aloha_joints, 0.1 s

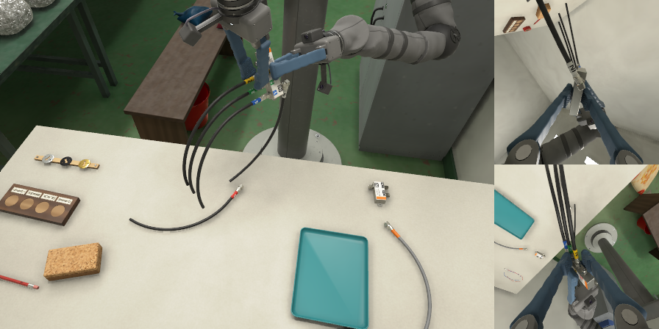R joints 98 -1 -67 22 140 -146 -56, 669 -77 315, -16 11 -98, -63 -78 1, 21. L joints 40 26 -52 110 -2 -28 30, 636 -49 305, 75 -64 13, 51 70 50, 16. Camera 1228 13 753, -61 -13 -78, -16 99 -4
[0.704, 0.449, -0.909, 1.925, -0.027, -0.496, 0.529, 0.13, 1.709, -0.025, -1.171, 0.389, 2.450, -2.542, -0.984, 0.17]

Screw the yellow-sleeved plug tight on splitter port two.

[0.702, 0.448, -0.906, 1.926, -0.027, -0.495, 0.530, 0.00, 1.710, -0.030, -1.172, 0.380, 2.455, -2.548, -0.982, 0.17]
